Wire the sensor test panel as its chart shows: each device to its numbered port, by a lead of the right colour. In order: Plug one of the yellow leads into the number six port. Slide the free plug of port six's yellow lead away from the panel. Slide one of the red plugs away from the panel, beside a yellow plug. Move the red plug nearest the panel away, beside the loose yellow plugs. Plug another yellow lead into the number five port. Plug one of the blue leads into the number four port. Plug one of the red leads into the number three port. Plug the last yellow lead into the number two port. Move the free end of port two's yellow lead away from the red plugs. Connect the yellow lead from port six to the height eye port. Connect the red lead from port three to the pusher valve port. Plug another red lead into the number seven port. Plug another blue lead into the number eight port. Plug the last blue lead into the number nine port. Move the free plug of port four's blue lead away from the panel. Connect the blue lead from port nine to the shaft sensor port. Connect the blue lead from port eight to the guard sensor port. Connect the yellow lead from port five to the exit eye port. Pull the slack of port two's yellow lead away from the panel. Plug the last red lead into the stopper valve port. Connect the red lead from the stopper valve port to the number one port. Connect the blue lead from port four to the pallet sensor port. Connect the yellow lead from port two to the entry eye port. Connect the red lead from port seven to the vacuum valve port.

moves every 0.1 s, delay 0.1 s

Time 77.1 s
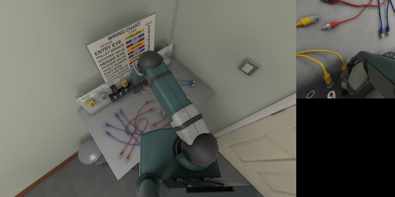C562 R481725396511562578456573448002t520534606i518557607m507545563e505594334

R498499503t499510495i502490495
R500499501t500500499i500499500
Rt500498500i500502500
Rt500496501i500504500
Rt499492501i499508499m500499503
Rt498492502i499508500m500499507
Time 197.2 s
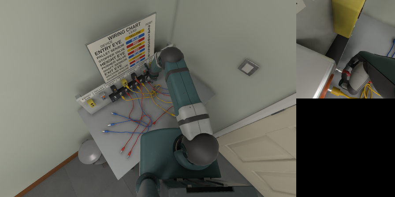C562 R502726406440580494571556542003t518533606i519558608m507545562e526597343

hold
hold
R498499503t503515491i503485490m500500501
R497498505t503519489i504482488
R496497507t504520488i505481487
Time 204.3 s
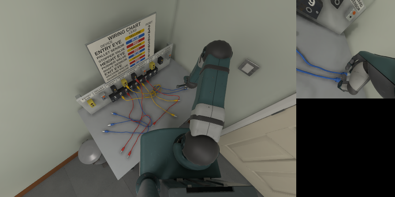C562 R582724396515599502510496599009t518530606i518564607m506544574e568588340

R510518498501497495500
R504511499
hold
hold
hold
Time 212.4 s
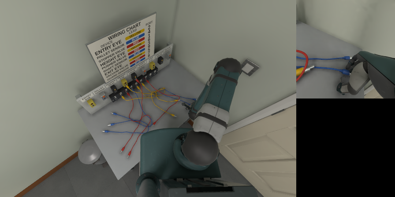C562 R589737357482593533580494560017t517524607i517569607m506543574e586605337

R498497502t500501500m500500502
R498491502499499500500t500504499i500497499m500500499
R499486502495496498500t501507498i501494498
R499485502491491497500t501510497i502491497m500500497
R500488502485486495500t500498500i500501501m500500501
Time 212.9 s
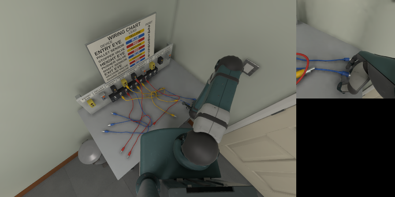C562 R588734357482594529578496562012t517528606i517567606m506543574e585600336

R501493502480480494500t500496501
R502496503477475494500t500495502
R502498503475472495500t500498501
R502499504475469496500
R502499503477468498500
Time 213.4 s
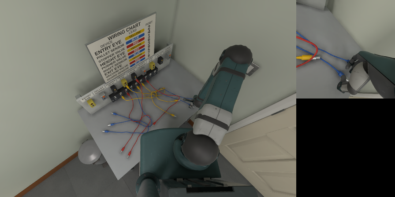C562 R589731357489599488549516585014t517527606i518567607m506543574e582586334

R501499502478468500500
R501500503478467502500
R501500503479466504500
R501500502481466505500
R501501501482467507500
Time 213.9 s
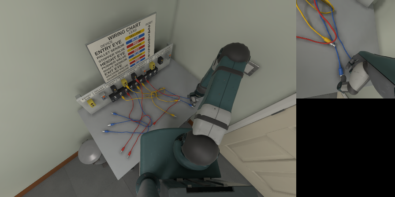C562 R591730357510585448494552585014t517527606i518568607m506543575e580586335

R501501501482467509500
R501501501483466512500
R501501501484467514500
R502501501485468516500
R501501501486468518500
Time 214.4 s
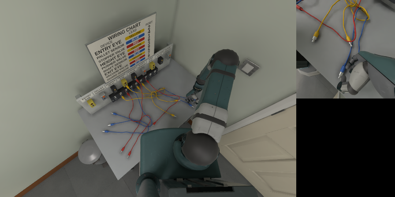C562 R592730357533571438440567544014t517527606i518568607m506543575e578597339

R501501501487469520500
R500501501487471522500
R500500500487472524500
R500500500488474525500
R500502500490476526500
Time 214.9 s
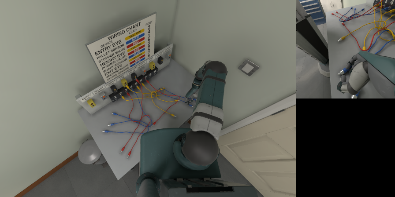C562 R594730357541571442410540485014t517527606i518568607m506543575e577616341

R500503500491480525500
R500503500493485521500
R499504500495489516500
R499503500497494509500
hold
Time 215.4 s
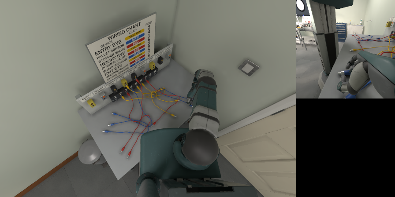C562 R594731358529578444413497451014t517527606i518568607m506543575e576639338

hold
hold
hold
R494503497
R490506495500498499500
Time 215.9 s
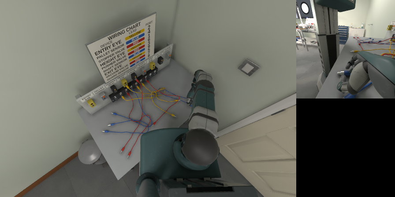C562 R593732357528578444414495450014t517527606i518568607m506543575e576642337

R489509495
R492512496
R496513497500499500500
R499511499
R500506500
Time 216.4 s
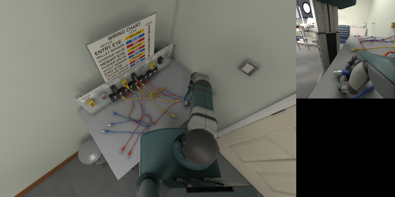C562 R589737356530577444415495448014t517527606i518568607m506543574e573643338

hold
hold
Rt498499501
Rt498503501i500497500
Rt498504501i500495500
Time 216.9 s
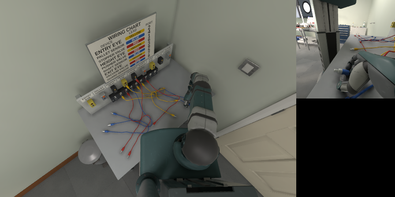C562 R589738356530578445415496448013t519527606i517567607m506543573e573645337

R500502498t499504500
R500501498i501495500
Rt498497500i500495500
Ri500495500
Ri501495500
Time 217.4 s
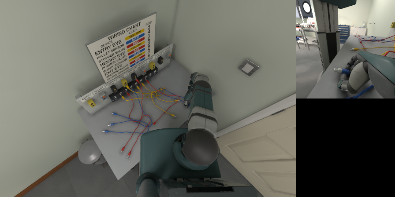C562 R589738356530578444415495448007t518530606i518560608m506543573e573644337

Rt499500500i500499499
Rt500504499i501497497m500500499
Rt500508498i501494496m500500497
R501500500t500509497i501492496m500500497
R503495501t500508497i502491496m500500497
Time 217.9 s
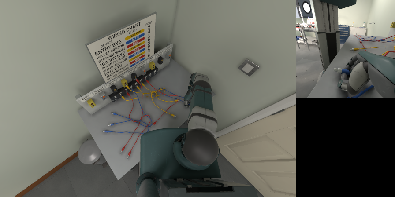C562 R589738356530578444415495448004t519532605i519558606m506543571e573644337

R505490503499501500500i502491497m500500497
R506487505t500504498i501494498m500500497
R506487505500501500500t500502499i500495499m500500497
R505490504m500500497
Rt499502498m500500497
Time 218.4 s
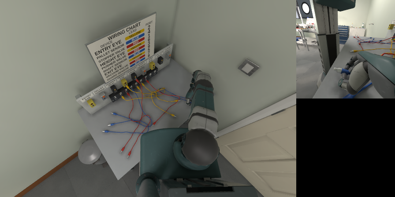C562 R592733357529578444414495449003t519533606i519558608m506543567e574642337

hold
Rm500501498
R499500500
R493502498499499499500
R486505496498498499500
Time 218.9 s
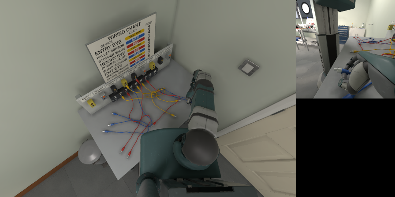C562 R592732358529577444414495449004t519533606i519558609m506544563e575642338

R481507495498497499500
R480509495498496499500
R486510496
R494511497
R499508499
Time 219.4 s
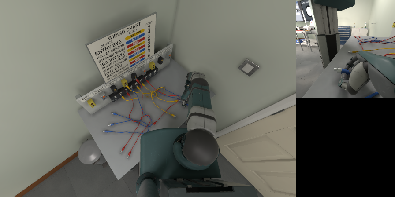C562 R583736355533575443417495445004t519533606i519558609m506544563e569642339

R500503500
Rm500501499
hold
hold
R500500500500500500500t499501499i500497498
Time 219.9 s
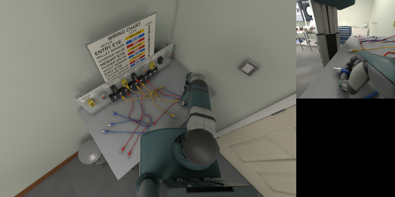C562 R583738355533575443417495445004t519533606i519558609m506545562e569644339

Rt500501500i500499500
Rt500498500i500502500
Rt500496500i500503500
hold
hold
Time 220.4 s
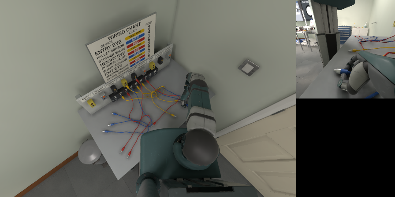C562 R583738355533575443417495445008t519530606i518561609m506545562e569644339

hold
R501501499t500499500
hold
R502501498
R502501498500501500500t499499501i500501500m500499501
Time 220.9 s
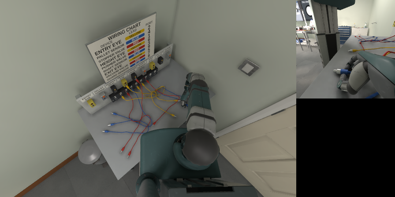C562 R583738355533575443417495445009t519529605i518561608m506545562e569644339

R501501498
hold
hold
Rt498504501i500494499m500499511
hold
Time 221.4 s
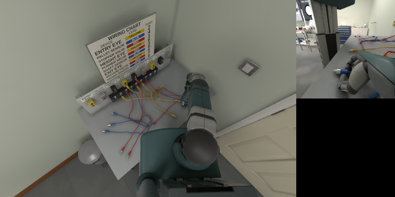C562 R584738355533575443416495446009t519529606i518562608m506544564e569643339

Ri500494500
Rt499502499i501497498
Rt499506497i501493496m500501499
Rt500510495i502490494m500500497
Rt500510495i502489494m500500497
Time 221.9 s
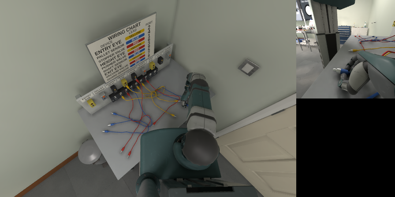C562 R584738355533575443416495446003t519532606i518558608m506543572e569643339

Rt500510496i502490495m500500497
Rm500500497
Rm500500497
R500500499i502490495m500500497
hold
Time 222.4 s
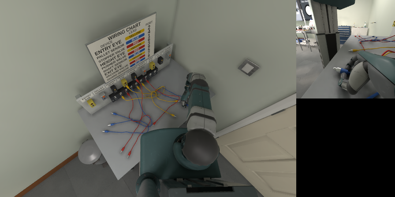C562 R584738355533575443416495446002t519533606i519557608m506543567e569643339

R500499499m500501497
R500495499t499506497i501492497
R500490500t499504498i500495498
R500485500m500501499
R500485500
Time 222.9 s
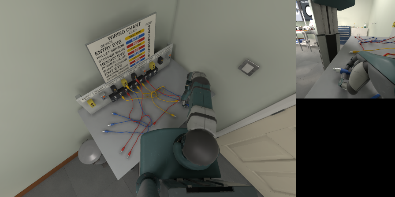C562 R584735355533575443416495446003t519533607i518558608m506544563e570639340

R500490500
hold
hold
hold
hold
hold
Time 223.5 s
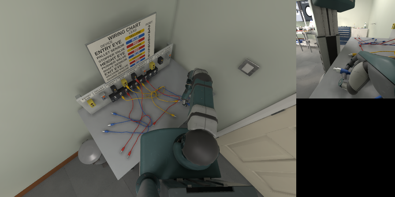C562 R584731355533575443416495446003t518533607i518558608m506545563e570634341

hold
R504494506503504494500
R508488513506509487500
R512484519508514481500i501494497
R513483522510518479500t500504498
R513484524512520477500
